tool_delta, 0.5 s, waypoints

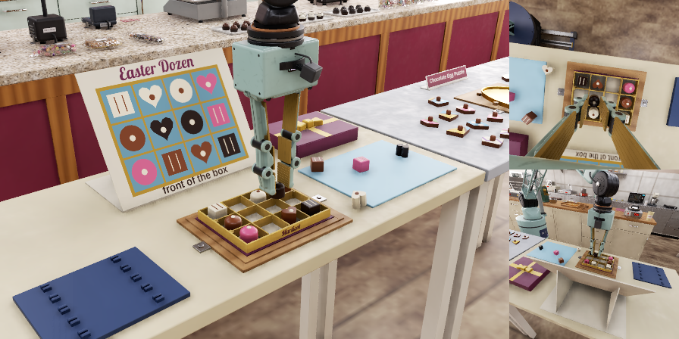R 37 419 865, 2 100 0, -79 2 -62, 29. Base. Camera 503, 0 42 91, 100 0 0

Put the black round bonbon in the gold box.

R498504503498499500499 B500500500
